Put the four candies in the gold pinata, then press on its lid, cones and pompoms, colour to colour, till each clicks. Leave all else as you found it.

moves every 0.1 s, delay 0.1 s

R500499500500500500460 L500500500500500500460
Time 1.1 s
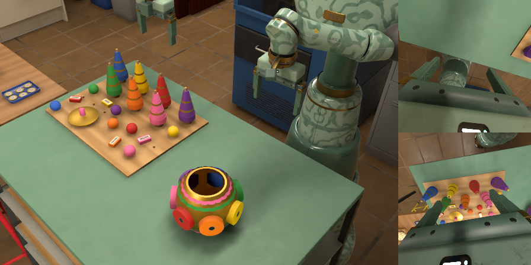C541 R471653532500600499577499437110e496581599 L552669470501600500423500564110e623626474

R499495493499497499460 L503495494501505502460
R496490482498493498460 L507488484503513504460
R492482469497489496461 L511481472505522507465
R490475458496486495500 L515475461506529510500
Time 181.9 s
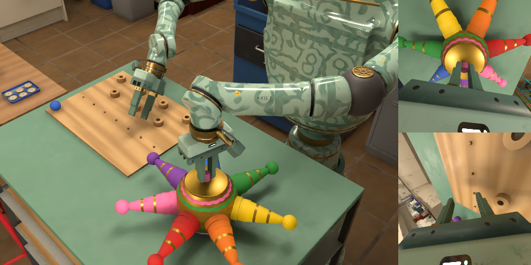C541 R452692488464572441552568552050e485641591 L506675409501600500415500447016e578616410

R444500524491540484500e500513491
R446500524490540485500
R450500524488540485500
R453498523487539486500
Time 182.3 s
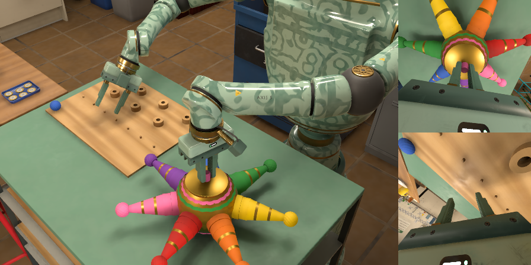C541 R428693499452577458585553501050e485646588 L506675409501600500416500445016e578616411

R456497523487538486500
R458497524486538486500
R460498523486538487500
R461498523486538488500
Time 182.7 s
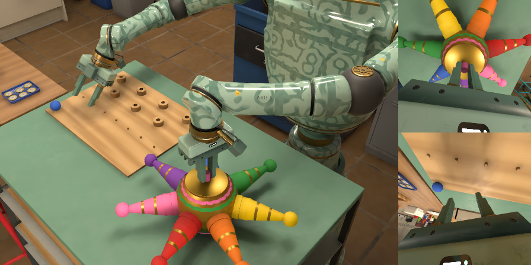C541 R409692509449581470578528443050e483649581 L506675409501600500416500445016e578616411

R465498520487534490500
R470500517489529493500
R478506509494518496500
R485511501498508499500
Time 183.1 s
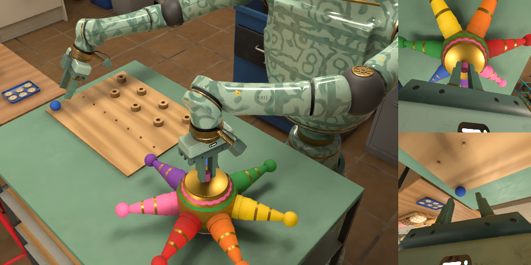C541 R393692518451585480542502409050e480651571 L506675409501600500416500445016e578616411

R492509498500502500500
R498503499
hold
hold
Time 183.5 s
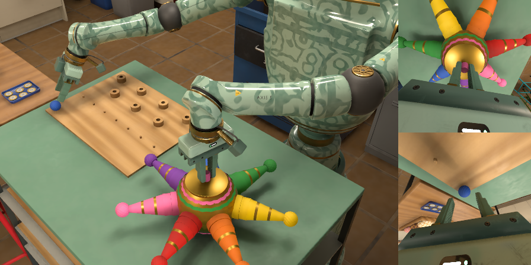C541 R389695518451585481535500406050e478651566 L506675409501600500416500445016e578616411

R496507498
R491514497
R489518496
R488519496
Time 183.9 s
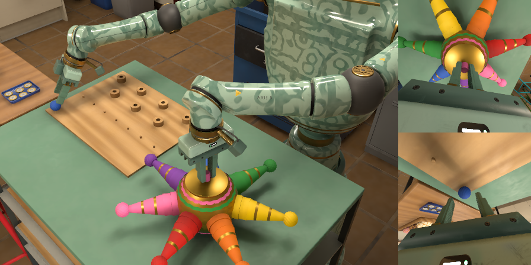C541 R388697518451585482535500406050e478652563 L506675409501600500416500445016e578616411

R490517496
R492512497
R496506499
R499502500
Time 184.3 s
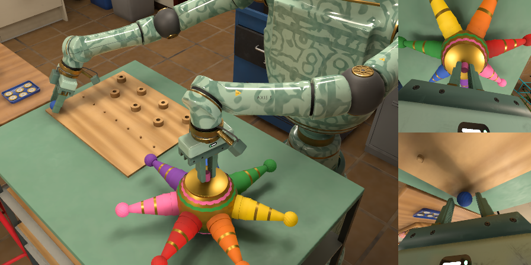C541 R383705516451585481535500406050e477652555 L506675409501600500416500445016e578616411

hold
R500500500500500500460
R500500500500500500460
R500499500500500500461
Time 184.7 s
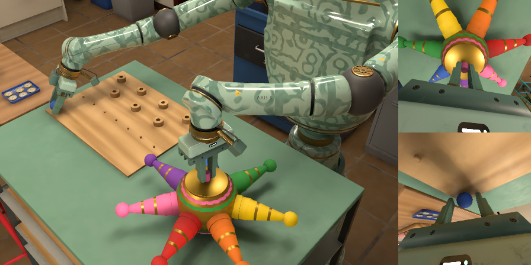C541 R383706516451585481535500406039e477652554 L506675409501600500416500445016e578616411

hold
hold
hold
R501491499500499501500
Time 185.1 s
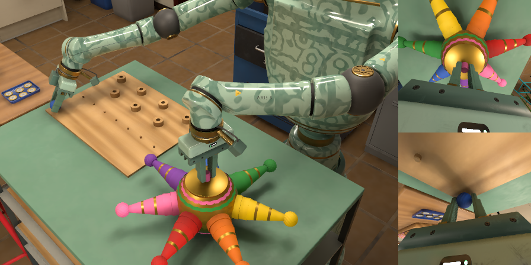C541 R383706516451585481535500406032e476652554 L506675409501600500416500445016e578616411

R504482498501496501500
R513485493506487503500
R523493487510477505500
R530497483513469508500
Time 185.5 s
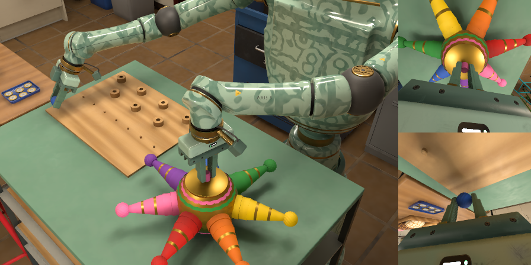C541 R387700514450584480548507412032e477652559 L506675409501600500416500445016e578616411

R534497480514464510500
R537498479515462510500
R539499479515462511500
R540499479515462512500
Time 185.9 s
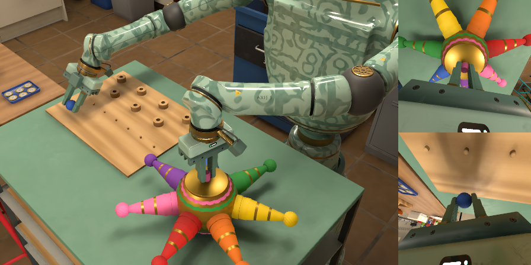C541 R402699506450582471581533452032e481654571 L506675409501600500416500445016e578616411

R542500479515462512500
R543499479514463513500
R546499479513462514500
R548498479513462515500
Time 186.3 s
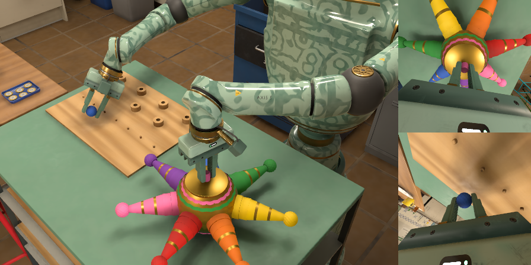C541 R417698498452579463585552501032e483651579 L506675409501600500416500445016e578616411

R549498479513462516500
R550498479512462516500
R552499480510462517500
R552499481509463518500
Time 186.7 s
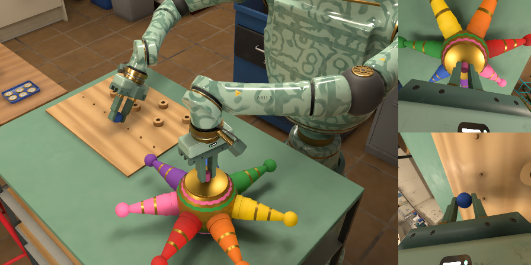C541 R441697488458576450548565559032e484648585 L506675409501600500416500445016e578616411

R552498481509463519500
R552498482508463520500
R552498483506464521500
R552498484504464522500
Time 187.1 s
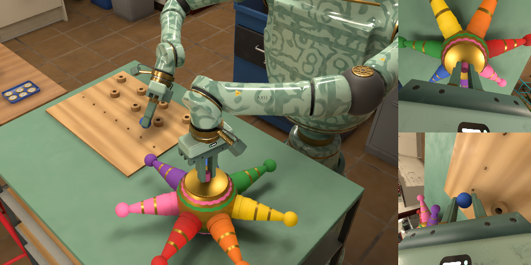C541 R464696480466571439489562578032e485647586 L506675409501600500416500445016e578616411

R550499485503464522500
R549499486502464524500
R548499486501466525500
R548499487500466526500
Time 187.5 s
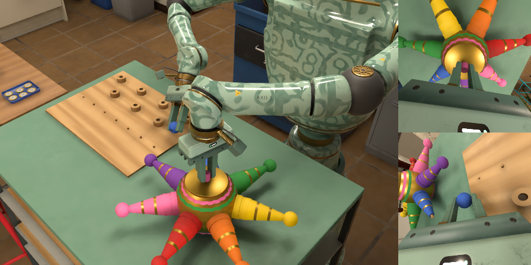C541 R486695474478564426431544558032e485649586 L506675409501600500416500445016e578616411

R546498487498467527500
R542499488497470526500
R536499489497475523500
R523499487498484515500
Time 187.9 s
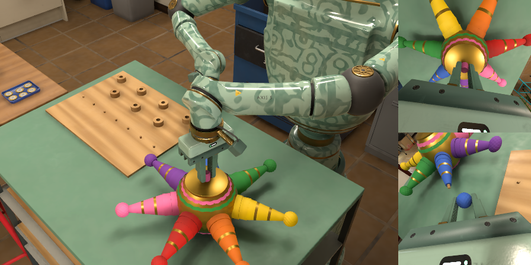C541 R505695468490555417402510518032e486654582 L506675409501600500416500445016e578616411

R510500485499492507500
R503500491
R501500497
hold
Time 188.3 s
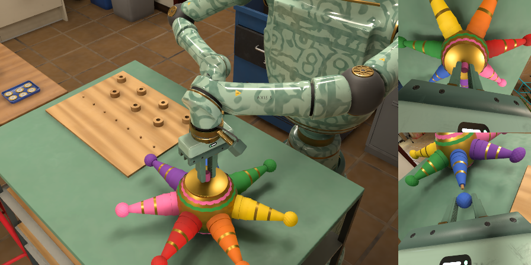C541 R510695464494553416400500507032e486657577 L506675409501600500416500445016e578616411

hold
R499500494499500500500 L500505501
R499500489498500500500 L500507501
R499501488 L500508501501500500500
R499500490 L500509501
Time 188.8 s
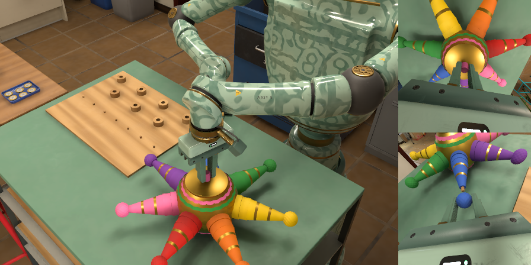C541 R510695461494552415400500507032e486659576 L506675409501600499416500445016e578616411

R499500491
R498500491
R498500490 L500509502
R499500491 L501509503
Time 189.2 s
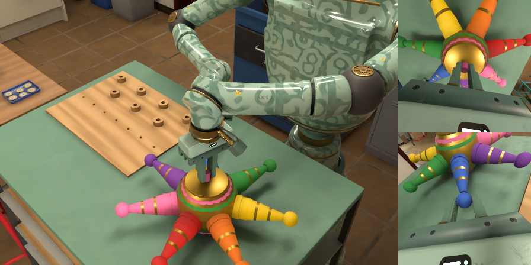C541 R510695457494552415400500507032e486661572 L506675409500600500417500445016e578616411

R499500491
R498500489 L500509504
R498500489
hold
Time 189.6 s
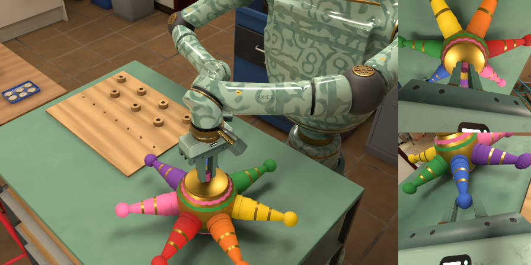C541 R510695456494552415400500507033e486661570 L506675409500600499417500445016e578616410

hold
R499499497 L500509502
R499499500 L500508501
R500500501
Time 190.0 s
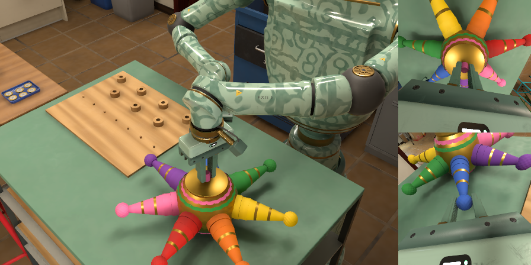C541 R509695456494552415400500507032e486661570 L506675409500600500417500445016e578616411

hold
hold
L501504500
R500500501500500500510 L501501500500501500514
R500500501500500500508 L501500501
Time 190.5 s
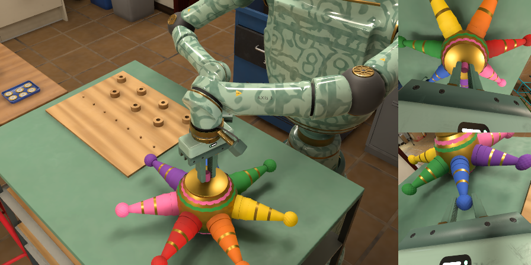C541 R509695456494552415400500507032e486662570 L506675409500600500417500445016e578616410

hold
R500499500
R500499502500500500510 L500498500500500500540
R501496511 L500490500500500500540
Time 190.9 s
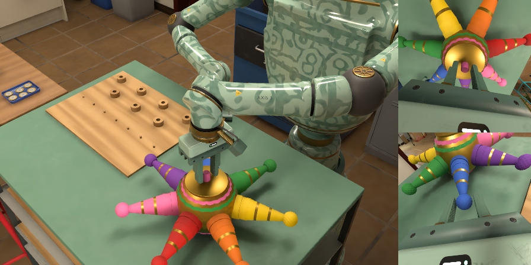C541 R509695456494552415400500507040e486661570 L506675410500600500416500445030e578616410

R501491518501501499500 L500480500500500500520
R498485512504501496500 L501468501
R492479501507501493529 L501460501
R480473496511502495500 L501458499
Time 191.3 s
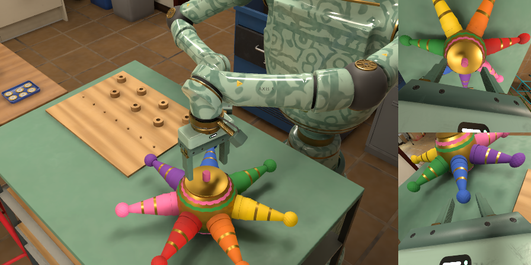C541 R509691461494554416400502508050e484657574 L506667410500600500416500445079e578612410

R470468498514502498500 L500461499
R464465504515501501500 L500469501
R464465509515499503500 L501478501
R472472509513497502500 L501489500
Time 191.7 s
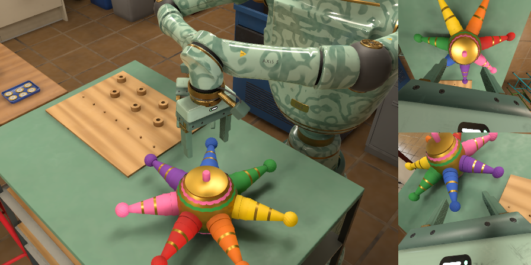C541 R499680460495567426401505511079e475643569 L506652409500600500416500445079e578602412

R481481506510497501500
R490491503
hold
R501500501
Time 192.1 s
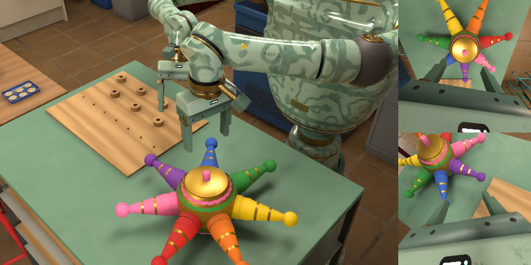C541 R488669463495578438400500508079e472634567 L506648409500600500416500445079e578601413

hold
hold
hold
hold
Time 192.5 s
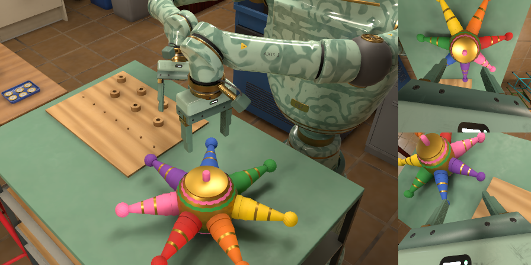C541 R488669463495578438400500508079e472634568 L506648409500600500416500445079e578601413

hold
hold
hold
hold
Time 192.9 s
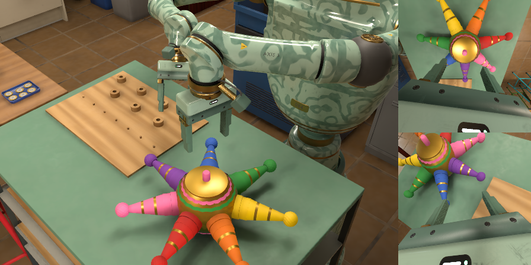C541 R488669463495578438400500508079e472634568 L506648409500600500416500445079e578601413

hold
hold
hold
hold
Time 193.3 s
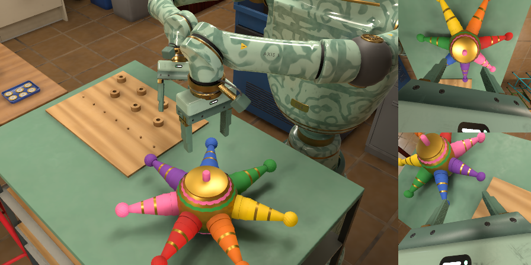C541 R488669463495578438400500508079e472634568 L506648409500600500416500445079e578601413

done
